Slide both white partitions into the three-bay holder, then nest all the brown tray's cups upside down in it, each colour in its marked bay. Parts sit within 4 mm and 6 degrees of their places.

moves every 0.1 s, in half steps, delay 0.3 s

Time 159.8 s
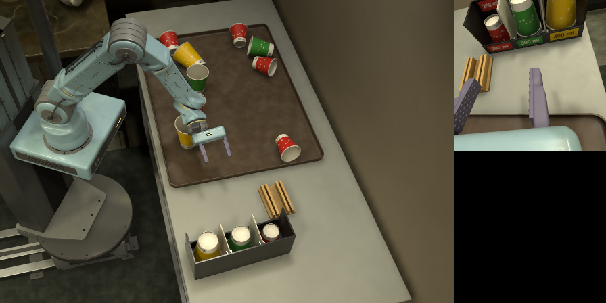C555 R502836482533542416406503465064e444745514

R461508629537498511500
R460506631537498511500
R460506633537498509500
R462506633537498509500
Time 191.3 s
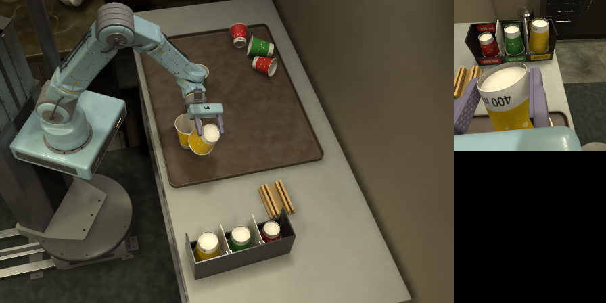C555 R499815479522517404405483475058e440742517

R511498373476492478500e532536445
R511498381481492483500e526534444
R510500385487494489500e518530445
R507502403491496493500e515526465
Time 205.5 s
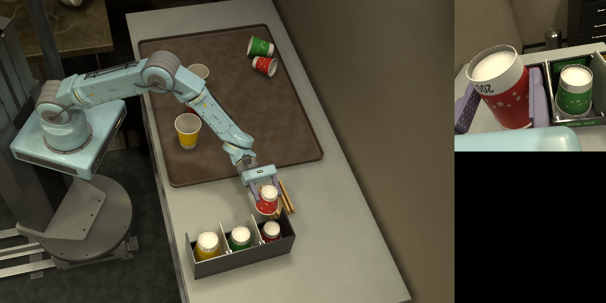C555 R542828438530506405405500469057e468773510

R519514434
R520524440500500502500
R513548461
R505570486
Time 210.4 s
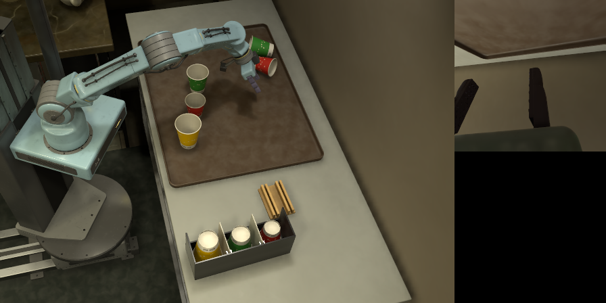C555 R547844579551585488508509599067e468772530

R502506632549532510500e517558561
R501504624535522507500e508554576
R500504604520512505500e500548576
R499504574508506501500
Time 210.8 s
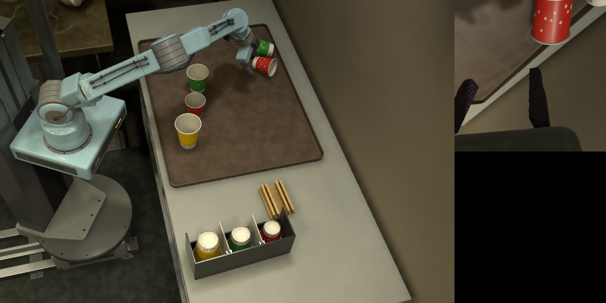C555 R548845608547588512536469588067e472783542

R501502538
R501500512
hold
hold
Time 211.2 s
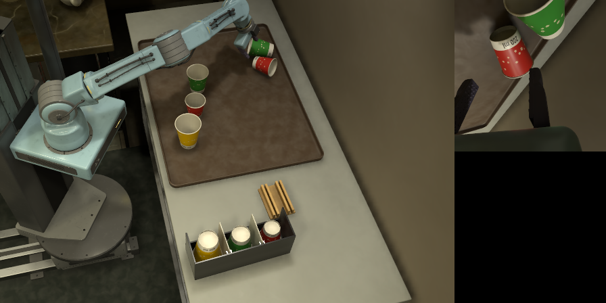C555 R548846625546587517542462582067e472791555

R510524495
R523548490
R533566492
R534570497
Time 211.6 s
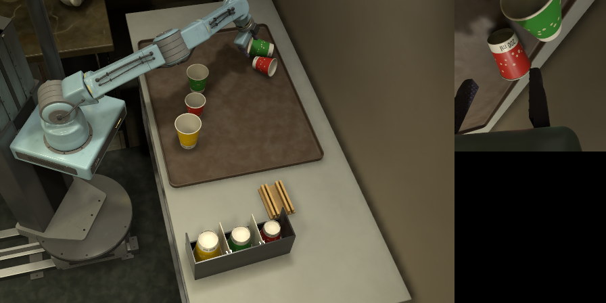C555 R548848625546587517542462582067e472793555

R532566504
R529558508
R519542507
R510530499500500500500
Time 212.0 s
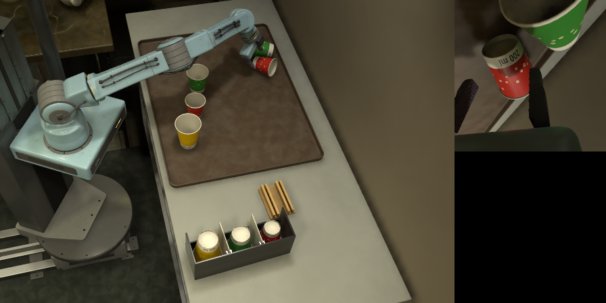C555 R556862624546587517542462583067e474806560

R506514498
R502504500
hold
R500500500500500500492
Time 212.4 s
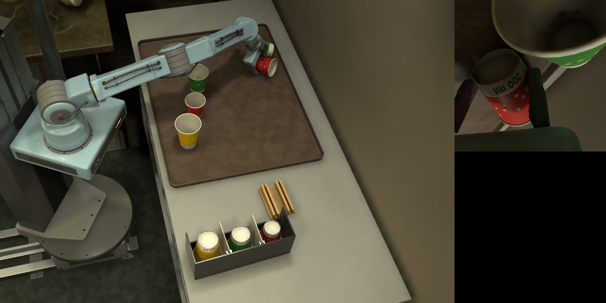C555 R558869624546587517542462583067e474813563

hold
hold
hold
R500500500500500500497
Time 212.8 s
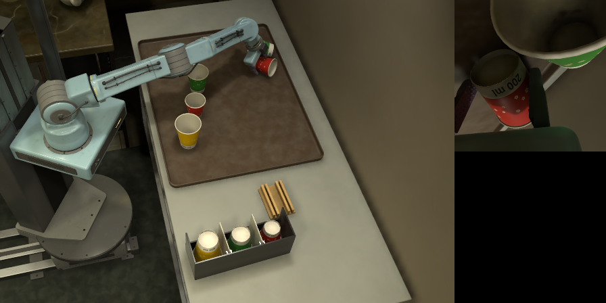C555 R558869625546587517542462583060e474813564

hold
R500500500500500500497
hold
hold
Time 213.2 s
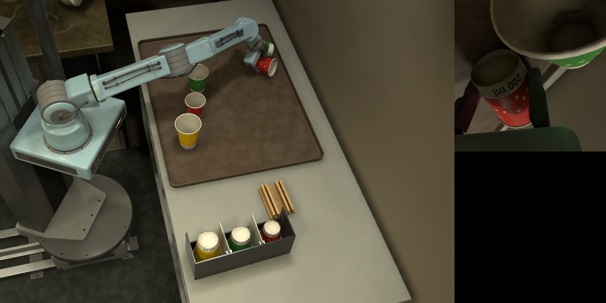C555 R558869625546587517542462583057e474813564

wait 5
R499466484
R497432466500498500500
R495420432494494498500e512418421
R491440408484490497500e509418409
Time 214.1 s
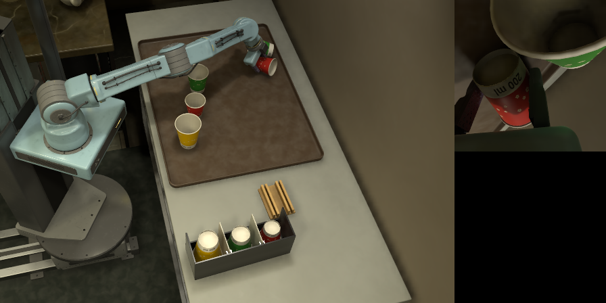C555 R558869624545587517542462583056e474811562

R493454384469480492500e501418410
R493464372455468489500e490420419
R492476364443460492500e483428433
R492480362437458495500e480436445
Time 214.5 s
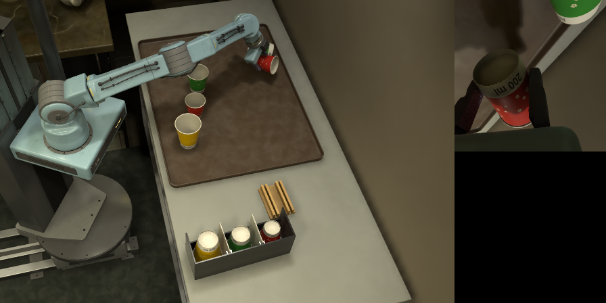C555 R557854608547588512536468588056e476793544

R490482362434458499500e477442456
R490482360430456503500e475446462
R492480362430458509500e476450470
R492480360431460511500e476456474
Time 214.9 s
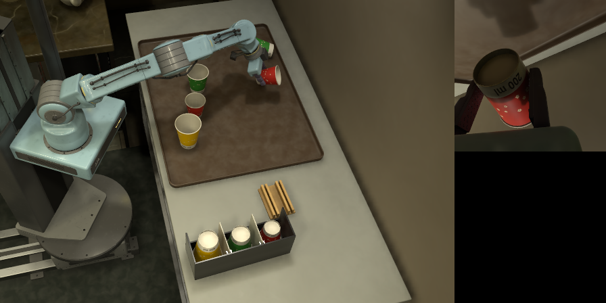C555 R555848579551585489507508599056e471778531

R490480360431462517500e476462478
R490480364431464521500e479468482
R490478362430466525500e481472485
R490480362430470529500e485478487
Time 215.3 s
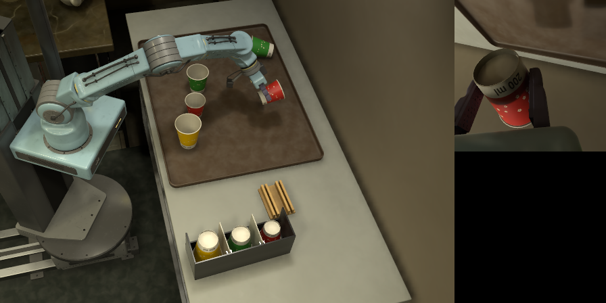C555 R552844549552577463476555580056e466768524

R490480362432474533500
R488478365435476537500
R486478367437478541500
R488478367437482545500
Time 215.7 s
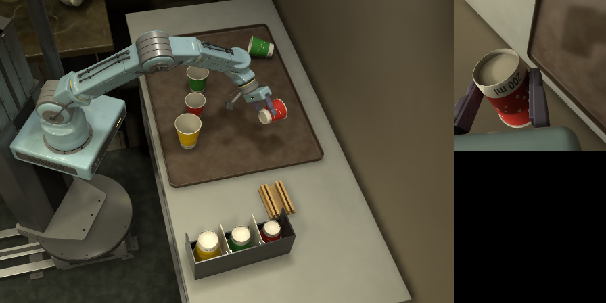C555 R550839519550562439446577535056e462763521

R488478367437486547500e505508488
R488478369439490549500e509514485
R486478367442494550500e513518487
R488478369444496552500e517524485
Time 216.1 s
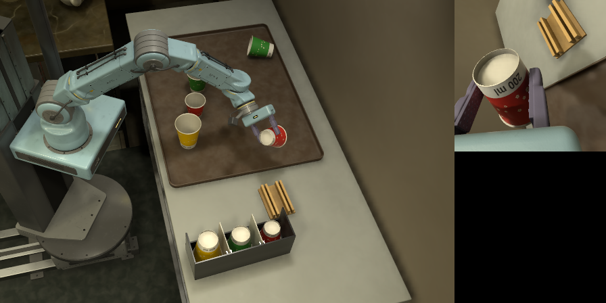C555 R547834489543543420421561490056e462763519

R488480371455500545500
R489480374466502535500
R490484394480500522500
R492488422491500511500
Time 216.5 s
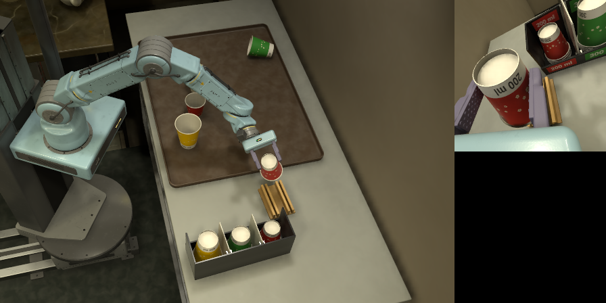C555 R544829460534521408406517469056e465767514

R495494454
hold
hold
hold
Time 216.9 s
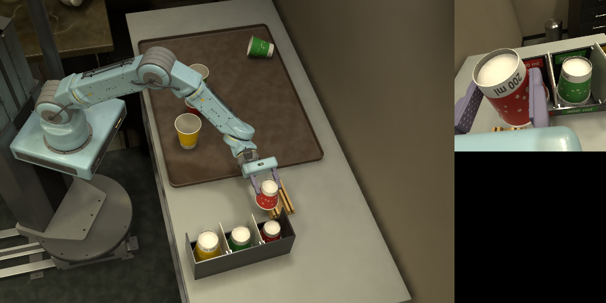C555 R542826439530513406405499469056e465769508

R510502471
R520508442500500498500
R521526430
R520544442e519552456
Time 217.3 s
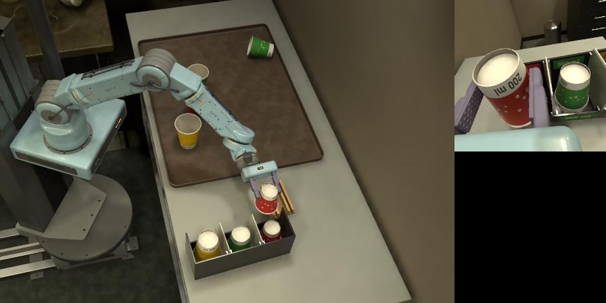C555 R542826438531514406405500469056e466770507

R512566467500500500500e522556470
R503584488e525556486
R500582502e524552496
R500576502e520550497
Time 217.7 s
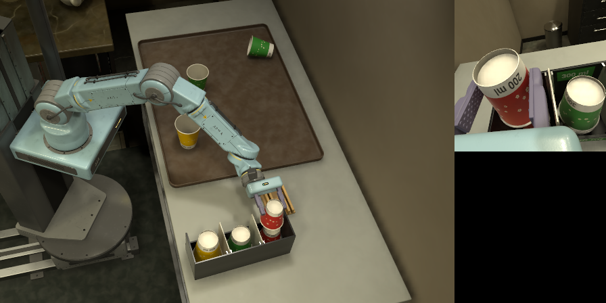C555 R546833425530513406405500470056e470781498

R500560500
R500540502
R500520500
hold
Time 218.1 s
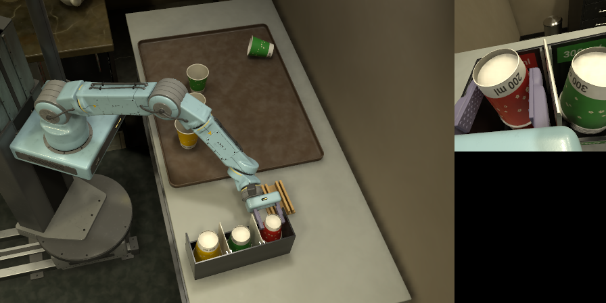C555 R547851425530513406405500469056e475791498

hold
hold
R500500500500500500506
hold
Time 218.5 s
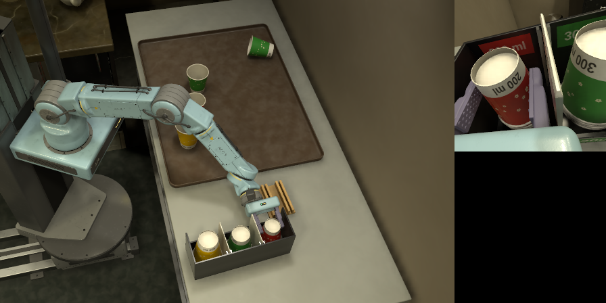C555 R547854425530513406405500469057e475794498

hold
hold
R498496500
R496488498
